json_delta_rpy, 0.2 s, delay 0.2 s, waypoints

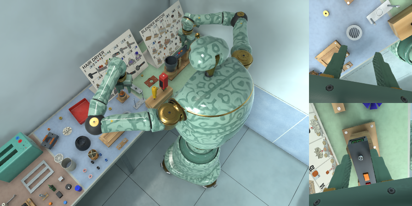R 496 -283 950, 0 0 -100, -99 -17 0, 34. L 400 280 1047, 0 0 -100, -66 -75 0, 46. Base. Camera -239 529 2029, 41 -29 -86, -63 -78 -4

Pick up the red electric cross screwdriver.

{"right": {"position": {"x": -10.9, "y": 23.8, "z": 34.7}, "rotation": {"roll": -0.1, "pitch": -0.1, "yaw": 0.0}}, "left": {"rotation": {"roll": 0.4, "pitch": -0.1, "yaw": 0.6}}}
